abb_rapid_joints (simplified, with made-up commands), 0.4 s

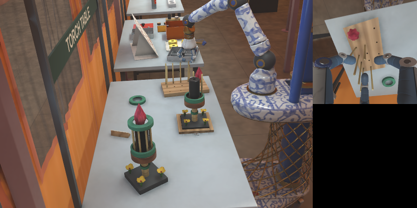R joints 39 25 0 97 -1 58 -89, 424 -296 189, 0 -1 -100, 64 77 -1, 47, tips 0 -31 133, 27 16 133, -27 16 132. Torso joints 529. Base. Camera 618 1648 985, 1 -87 -49, -100 2 -6
MoveAbsJ [38.8,24.7,0.0,97.0,-0.5,58.1,-88.9], v10, fine, tool0;
g_MoveTo 46.8;
Set_thumb [0.0,-31.3,132.9];
Set_index [27.3,15.9,132.6];
Set_middle [-27.2,15.5,132.4];
Set_torso [528.8];
Set_base [0.0,0.0,0.0];

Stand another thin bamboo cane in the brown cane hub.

MoveAbsJ [38.8,26.6,0.0,98.6,-0.6,54.6,-88.9], v60, fine, tool0;
g_MoveTo 33.8;
Set_thumb [0.0,-23.9,132.9];
Set_index [21.1,11.9,132.6];
Set_middle [-21.0,12.4,132.4];
